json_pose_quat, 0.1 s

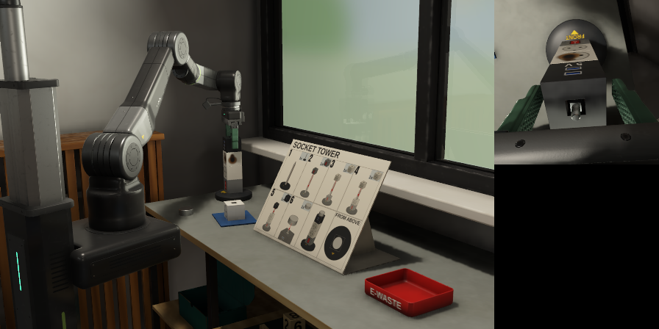R 714 237 201, 0 0 -100, 52 85 0, 78. Base. Camera -772 -1286 575, 70 68 -21, 69 -72 -2
{"arm": {"position": [0.714, 0.237, 0.201], "rotation": [0.002, 0.270, 0.963, -0.002], "gripper": 0.078}, "base": [0.000, 0.000, 0.000]}

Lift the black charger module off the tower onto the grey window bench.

{"arm": {"position": [0.713, 0.236, 0.194], "rotation": [0.002, 0.270, 0.963, -0.001]}}
